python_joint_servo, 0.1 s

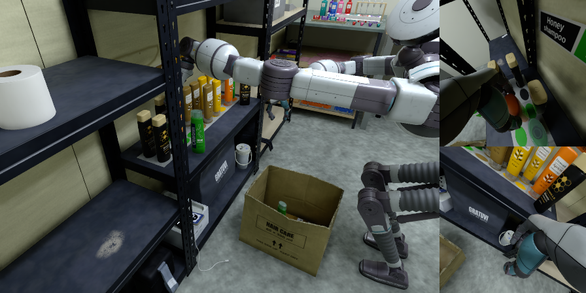R joints 98 58 -69 119 46 -76 61, 716 -224 578, -15 0 -99, 99 -1 -15, 51, tips 21 22 153, 30 93 155, 6 94 155. L joints 136 15 -92 37 66 -96 118, 1077 249 784, 19 -18 -97, 7 -98 20, 54, tips 21 -21 153, 30 -97 155, 5 -94 155. Torso joints 164. Base. Camera 350 1212 1339, 38 -74 -55, -89 -46 0
right.servo_j([1.713, 1.015, -1.201, 2.084, 0.807, -1.335, 1.066])
right.gripper.move(0.051)
right.move_thumb(0.021, 0.022, 0.153)
right.move_index(0.030, 0.093, 0.155)
right.move_middle(0.006, 0.094, 0.155)
left.servo_j([2.378, 0.265, -1.609, 0.641, 1.156, -1.672, 2.058])
left.gripper.move(0.054)
left.move_thumb(0.021, -0.021, 0.153)
left.move_index(0.030, -0.097, 0.155)
left.move_middle(0.005, -0.094, 0.155)
torso.move(0.164)
base.move(0.000, 0.000, 0.000)

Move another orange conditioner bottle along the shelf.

left.servo_j([2.379, 0.267, -1.606, 0.642, 1.158, -1.674, 2.058])
left.gripper.move(0.039)
left.move_thumb(0.023, -0.050, 0.147)
left.move_index(0.029, -0.077, 0.152)
left.move_middle(0.006, -0.083, 0.152)
